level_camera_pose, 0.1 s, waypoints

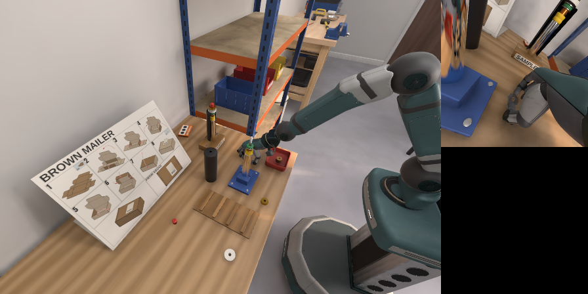R 136 664 598, -10 99 -14, -79 0 61, 11, tips 18 28 107, 18 64 108, 7 44 68. Base. Camera 1440, 2 70 72, 100 -3 0
R534666399490599486421500561011t500500500i500500500m500500500 B500500500

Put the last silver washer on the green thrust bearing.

R534661399490598486421500561007t500501499i500496498m500500497
